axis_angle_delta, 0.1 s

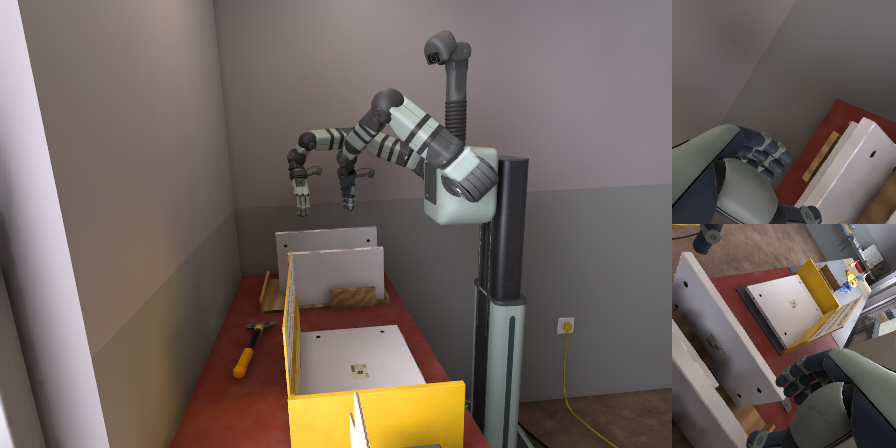R 549 -150 313, 5 -12 -99, -17 98 -12, 46, tips 12 10 104, 18 69 105, 3 68 105, -10 69 102. L 381 -160 316, 4 9 -100, 6 99 9, 46, tips 12 -10 104, 18 -69 106, 3 -69 105, -11 -69 103. Base. Camera 457 1228 576, -1 -97 -22, -100 2 -4

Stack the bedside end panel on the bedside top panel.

right position: 0.1 -0.1 -0.6; gripper: 4.5; thumb: 0.1 0.2 0.0; index: 0.0 -0.1 0.0; middle: 0.0 -0.1 0.0; ring: 0.0 -0.1 0.0
left position: 0.0 -0.1 -0.7; gripper: 4.5; thumb: 0.0 -0.1 0.0; index: 0.0 0.1 0.0; middle: 0.0 0.1 0.0; ring: 0.0 0.1 0.0
base: 0.0 0.0 0.0
